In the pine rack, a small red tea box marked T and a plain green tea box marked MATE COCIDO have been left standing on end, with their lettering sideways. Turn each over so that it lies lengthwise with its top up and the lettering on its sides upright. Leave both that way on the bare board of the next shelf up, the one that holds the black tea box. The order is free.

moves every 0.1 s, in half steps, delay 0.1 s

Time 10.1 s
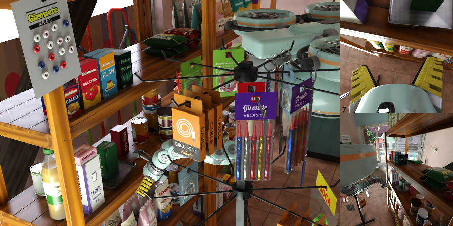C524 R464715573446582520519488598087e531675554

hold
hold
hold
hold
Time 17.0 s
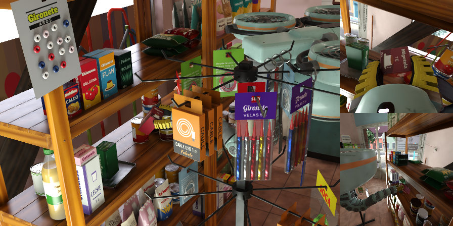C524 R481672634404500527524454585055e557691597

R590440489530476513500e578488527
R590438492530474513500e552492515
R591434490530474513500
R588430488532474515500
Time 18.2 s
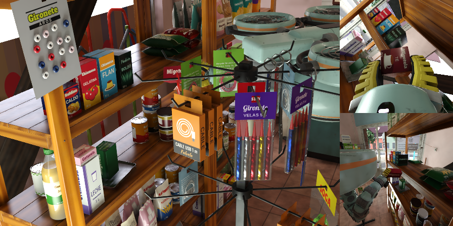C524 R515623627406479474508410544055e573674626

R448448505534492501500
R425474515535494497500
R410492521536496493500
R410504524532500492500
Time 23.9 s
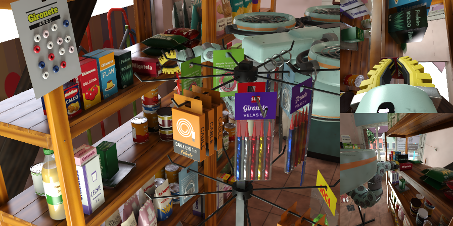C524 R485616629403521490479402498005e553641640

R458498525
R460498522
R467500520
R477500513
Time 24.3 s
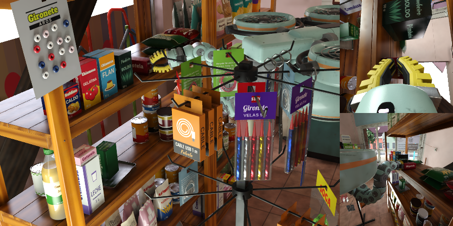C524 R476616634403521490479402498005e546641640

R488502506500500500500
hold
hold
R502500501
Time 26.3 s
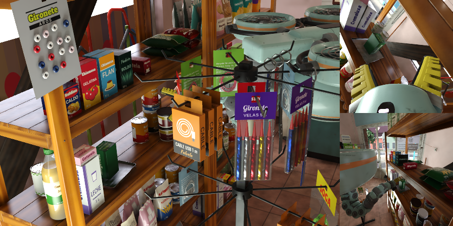C524 R485660627402521495480421557086e565676620

R436538468469522494500
R433534468471522495500
R433536468471524495500
R433536466471524495500
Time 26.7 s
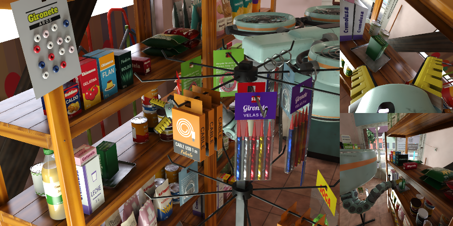C524 R470669620404526507489438577087e552680610

R434534464469524494500
R435534467469524494500
R439530468469524494500
R446522468472524494500
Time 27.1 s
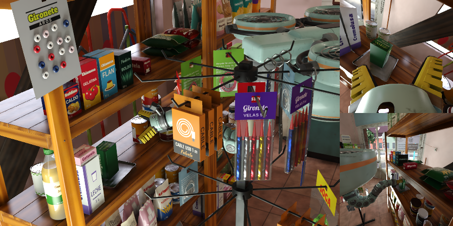C524 R458676614406531515499454589087e542682601

R454516472473524492500
R460510474473526492500
R466502476473526492500
R468500475472526491500
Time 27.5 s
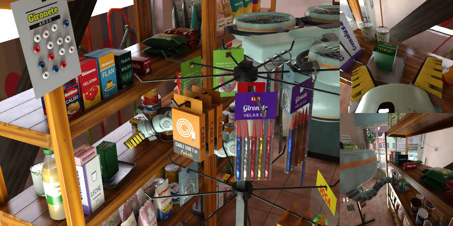C524 R449680608412540524513472595087e530681589

R470498477472526491500
R469500478475526490500
R472500478476524492500
R475498480478522493500
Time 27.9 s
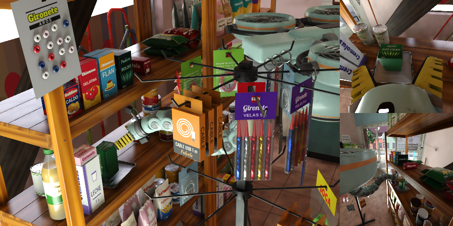C524 R442680604420551531530489595087e520675581

R479500484481518492500
R486498489486512495500
R491500493492508497500
hold
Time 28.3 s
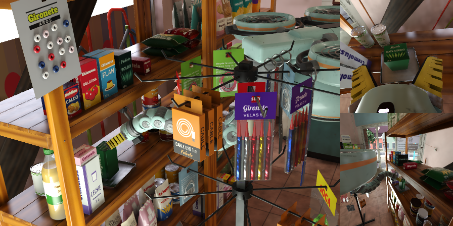C524 R438680601427559534541499591087e512668577

hold
hold
R496506502
R488516506
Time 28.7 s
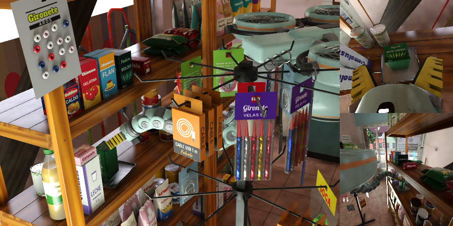C524 R438680601427559534542499591087e512668577

R479528511499498502500
R473538515
R471544518
R471542515
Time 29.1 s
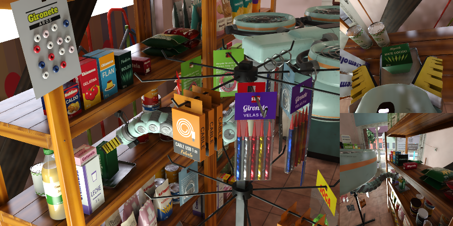C524 R433686603426559533541500591087e510669579

R477530513
R487522510
hold
hold
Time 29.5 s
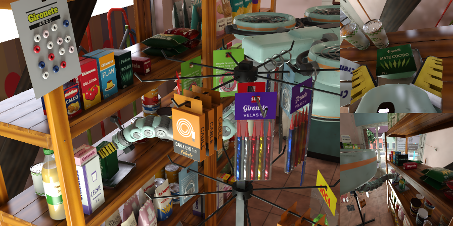C524 R428693606426559533541500591087e507668582

hold
R500502500498500499477
hold
hold
hold
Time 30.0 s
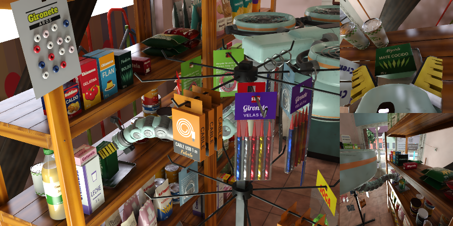C524 R429693606426559533541501591087e507668583

hold
hold
hold
hold
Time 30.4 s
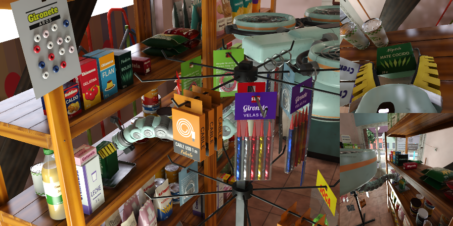C524 R429693606426559533541501591074e507668583

R500498500
R504494498
R510486497502498501500
R522480502504498505500
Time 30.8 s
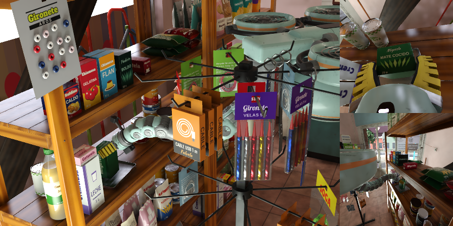C524 R429692606426559533541501591071e507668582

R535476507505500509500
R552472521508500519500
R565474530512498524500
R577478545515496529500
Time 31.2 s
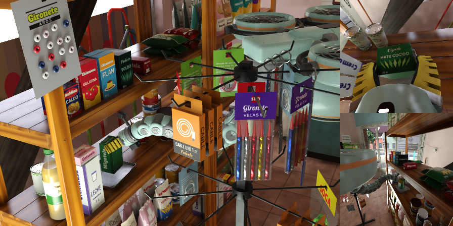C524 R436687607422553533540501592071e515674582

R580478550517496534500
R585478551519498538500
R586474549519498538500
R591470543519500538500
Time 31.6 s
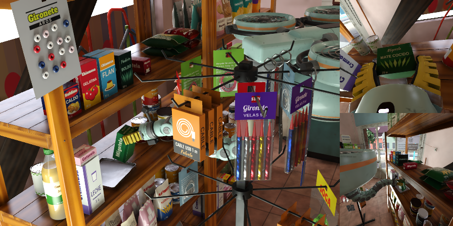C524 R453682616412530536537499593070e534685586

R594464535520500536500
R598458523521502539500
R599454519519502538500
R600450515519504538500
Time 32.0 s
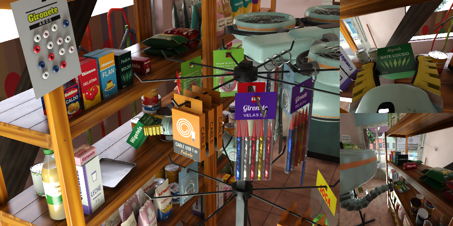C524 R473675622407502537537496593070e556692591

R601450513519504538500
R604450513521504539500
R603448514521504539500
R595444515519504538500
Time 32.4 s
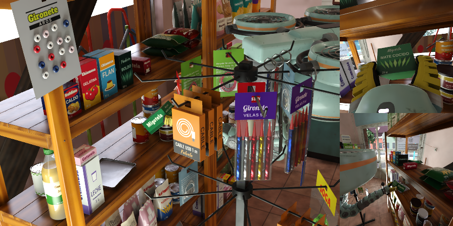C524 R494665625411474537540494592070e576693591

R585434518518504539500
R572424525516504541500
R559414531516504541500
R550404534515504539500
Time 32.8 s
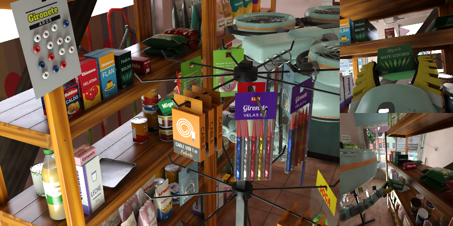C524 R513649629424444533543495590070e587691593

R541398535513504538500
R531402539512504537500
R517412544510504533500
R493430548508502526500
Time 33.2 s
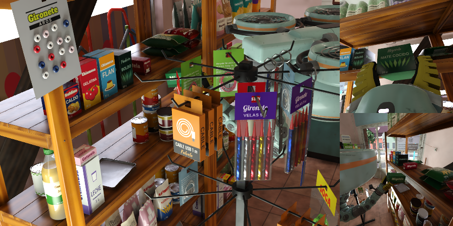C524 R520632636440426529546498589070e582689600

R468448554505502516500
R442470564
R427482568497500500500
R425490564
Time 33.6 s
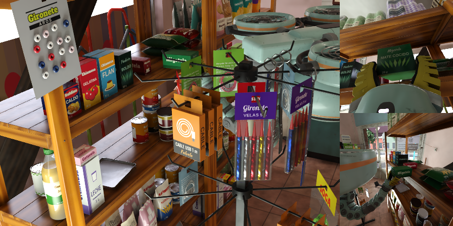C524 R514621647450418526547499588070e568686613

R433492554495500496500
R449496539
R466498527497500498500
R485498513
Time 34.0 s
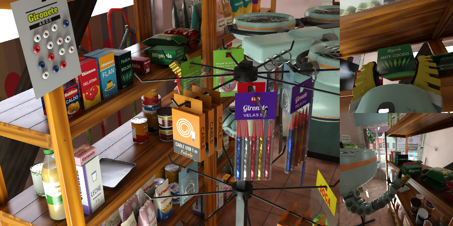C524 R501619658449419528547500588070e556681622

hold
hold
hold
hold
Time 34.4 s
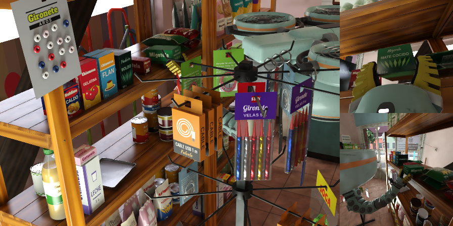C524 R499619660448419528547501588070e554680623

R500504500
R501510498
R504512498
R505510496503500500500
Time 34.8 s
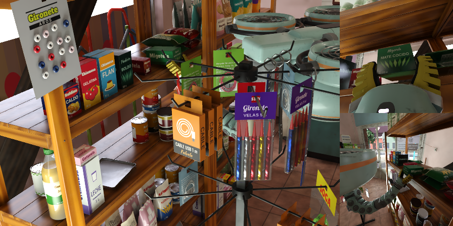C524 R499620660448419528547501588070e555681623

R502510497
R500512500
R499512502
R499512502
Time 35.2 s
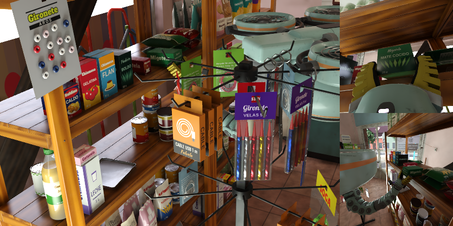C524 R500622659448419527547500588070e556682622

R500512500
R500512500
R500500500
hold
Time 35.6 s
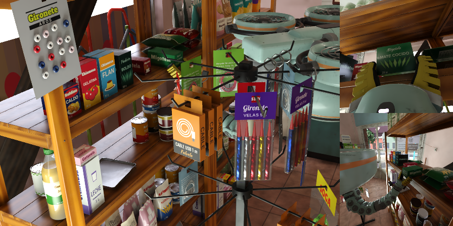C524 R500624659448419527547499588071e556683622

hold
hold
R500498500
hold
R500500500500500500512
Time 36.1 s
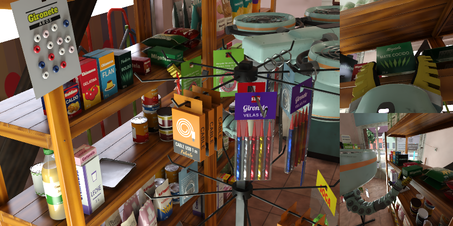C524 R500623659448419527547500588070e556683622

R500500500
hold
hold
hold
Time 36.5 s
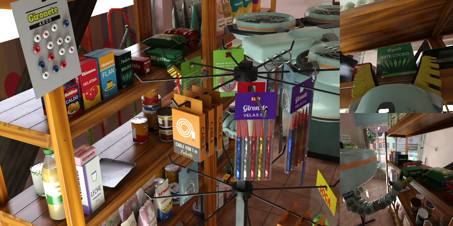C524 R500623659448419527547500588083e556683622

hold
R500500500498500499500
R500498500495500491500
R499496502491500483500
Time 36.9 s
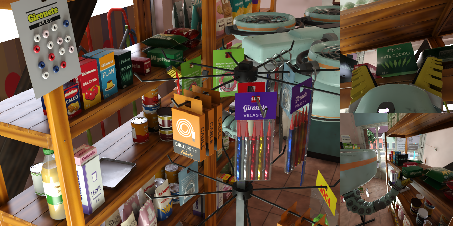C524 R500623659447420528547500588087e556683622

R502492501487500475500
R502490501483498469500
R503492500481498465500
R500492500480500464500
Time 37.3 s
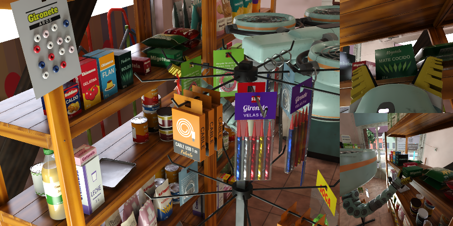C524 R499622660433435535547500588087e562679623

R500492500480500464500
R501490498480498464500
R501492498480498464500
R500492500480500464500e538418527
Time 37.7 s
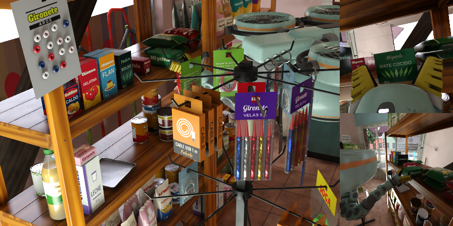C524 R499620659418463544547500588087e574664628

R499492502480500464500e520428526
R496492502481500465500e502440527
R485494503486498469500
R470496509487498475500
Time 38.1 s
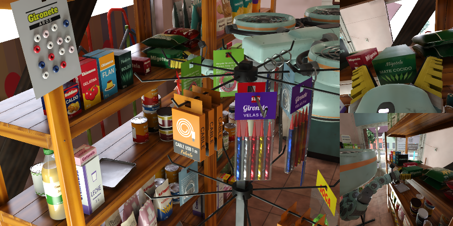C524 R499619660413487547547501588087e576653632

R458496518489498481500
R450498525493500487500
R448498528494500488500
R450498525493500489500
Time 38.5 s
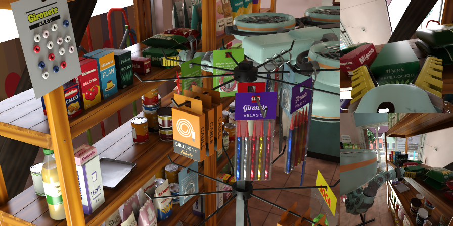C524 R490618664411501547547500589087e568646636

R460500519495502491500
R473500515496502495500
R487502507
hold
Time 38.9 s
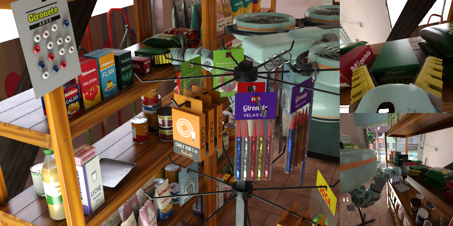C524 R483618668412508546546500589087e557644638

hold
hold
R509498495
R523498490
